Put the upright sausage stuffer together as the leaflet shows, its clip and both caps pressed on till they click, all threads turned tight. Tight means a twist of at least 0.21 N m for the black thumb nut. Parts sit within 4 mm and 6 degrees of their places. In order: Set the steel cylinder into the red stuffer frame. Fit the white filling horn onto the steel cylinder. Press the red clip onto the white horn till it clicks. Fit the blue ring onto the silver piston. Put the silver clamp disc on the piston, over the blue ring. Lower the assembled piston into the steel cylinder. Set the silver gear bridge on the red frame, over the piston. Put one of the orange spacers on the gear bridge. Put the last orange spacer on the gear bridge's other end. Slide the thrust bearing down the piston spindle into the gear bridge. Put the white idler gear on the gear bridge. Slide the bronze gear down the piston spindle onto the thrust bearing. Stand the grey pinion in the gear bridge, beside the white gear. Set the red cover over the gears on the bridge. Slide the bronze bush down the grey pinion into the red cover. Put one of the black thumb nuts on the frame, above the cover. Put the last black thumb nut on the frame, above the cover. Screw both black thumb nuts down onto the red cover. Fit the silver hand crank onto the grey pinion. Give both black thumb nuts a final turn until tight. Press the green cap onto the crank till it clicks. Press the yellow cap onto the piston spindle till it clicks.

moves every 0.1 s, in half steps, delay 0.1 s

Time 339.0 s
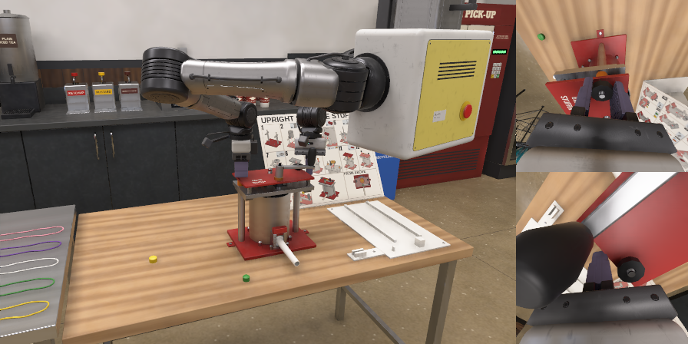C519 R541602543498597475401502517000e587523613 L488597530500600501496499600030e450519464

L496498498500522500500
L496498498500526500500
L496498498500530500500
L496498498500530500500
L496498498500524500500
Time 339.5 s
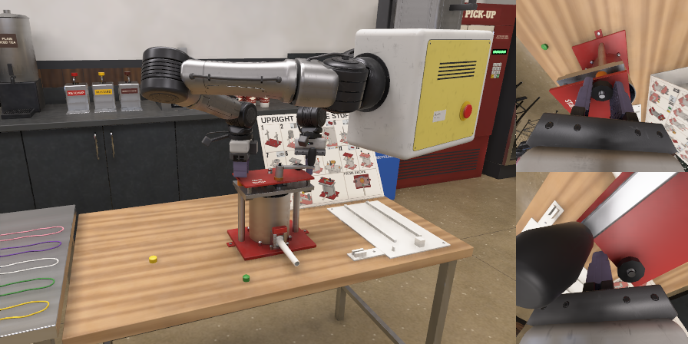C519 R541602543498597475401502517000e587523613 L488597530501600500516499599030e450519464

L496498498500516500500
L496498498500514500500
R496500498500500500500 L496500498500498500500
hold
hold
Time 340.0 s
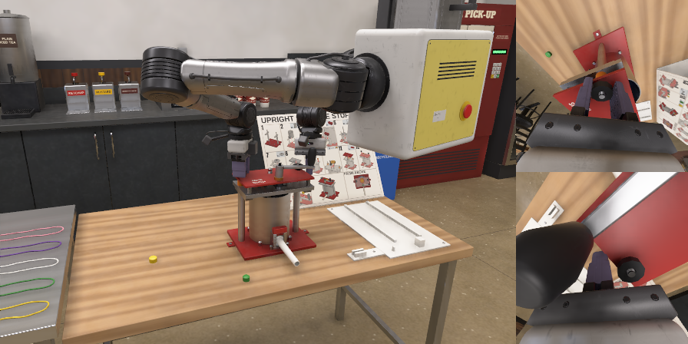C519 R541602543499597476401503516000e587522613 L487597530501600500523499597030e450519464

hold
hold
L496500498500506500500
L496500498500512500500
L496500498500516500500
L498500497500516500500
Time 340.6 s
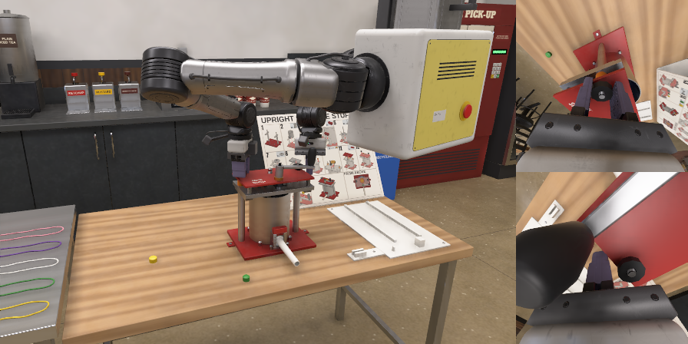C519 R541602543499597476401503516000e587523613 L487597530501600500526499596031e450519464

hold
hold
hold
R499500498499502503500 L499498498500506500512
R505500501498502504500
R517498509499502505500
